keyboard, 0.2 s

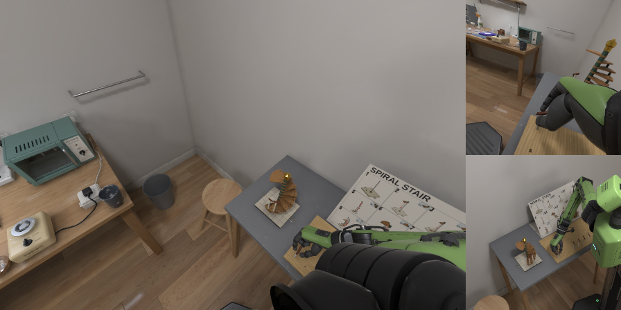R 237 718 220, -30 93 -18, -67 -7 74, 5, tips 15 33 125, 15 61 125, 6 43 74, -10 40 66. Base. Head -29 46. Camera 799, 0 72 70, 100 0 0

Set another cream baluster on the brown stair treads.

> x3 thumb 1 5 0 index 1 -4 0
